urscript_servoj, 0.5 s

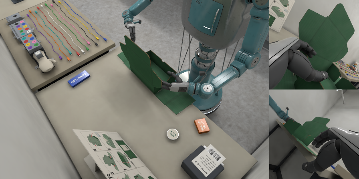R joints 3 42 -8 66 143 -73 -117, 398 -315 812, 37 67 -64, 31 56 77, 59, tips 15 10 125, 21 83 125, 4 85 125. L joints 10 12 -5 81 111 -49 -20, 484 102 884, 3 -100 -8, -99 -2 -15, 61, tips 21 -11 125, 21 -85 125, 5 -87 125. Torso joints 325. Base. Camera 946 589 1700, -29 -51 -81, -81 58 -8
servoj([0.0520, 0.7400, -0.1393, 1.1456, 2.4881, -1.2821, -2.0337]) # right
rq_move(97) # right
set_thumb([0.015, 0.010, 0.125]) # right
set_index([0.021, 0.083, 0.125]) # right
set_middle([0.004, 0.085, 0.125]) # right
servoj([0.1660, 0.2158, -0.0866, 1.4095, 1.9348, -0.8628, -0.3567]) # left
rq_move(94) # left
set_thumb([0.021, -0.011, 0.125]) # left
set_index([0.021, -0.085, 0.125]) # left
set_middle([0.005, -0.087, 0.125]) # left
set_torso([0.325])
set_base([0.000, 0.000, 0.0000])

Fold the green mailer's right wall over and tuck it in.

servoj([0.3049, 0.5680, -0.1986, 0.6293, 2.4237, -1.5370, -2.2423]) # right
rq_move(107) # right
set_thumb([0.015, 0.011, 0.124]) # right
set_index([0.021, 0.082, 0.125]) # right
set_middle([0.004, 0.082, 0.125]) # right
servoj([0.1670, 0.2098, -0.0851, 1.3884, 1.9385, -0.8725, -0.3735]) # left
rq_move(89) # left
set_thumb([0.015, -0.008, 0.124]) # left
set_index([0.021, -0.086, 0.125]) # left
set_middle([0.004, -0.085, 0.125]) # left
set_base([0.000, 0.000, 0.0001])
